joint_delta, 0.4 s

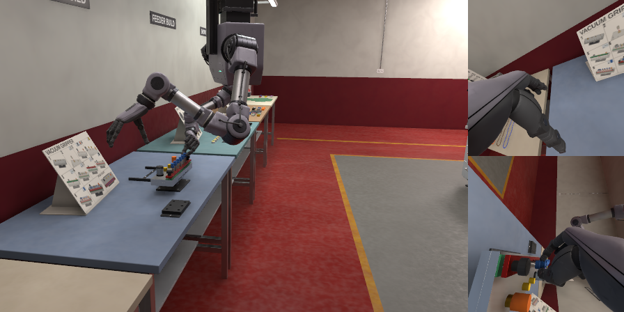R joints -45 38 119 107 -51 -157, 198 -196 143, 66 46 -59, -44 88 19, 5, tips 15 33 124, 22 60 125, 5 45 63, -12 43 56, -28 40 51. L joints 10 30 120 26 -90 14, 498 375 335, 0 0 -100, -100 0 0, 96, tips 15 12 123, 26 -105 124, 5 -106 125, -16 -106 122, -40 -102 103. Torso joints 689. Base. Camera 557 1730 615, -30 -92 -24, -95 30 1

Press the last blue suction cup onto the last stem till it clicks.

R486501509505528499503t500497500i500503500m500500500r500500500l500500500 Li500500500m500500500 B500500500
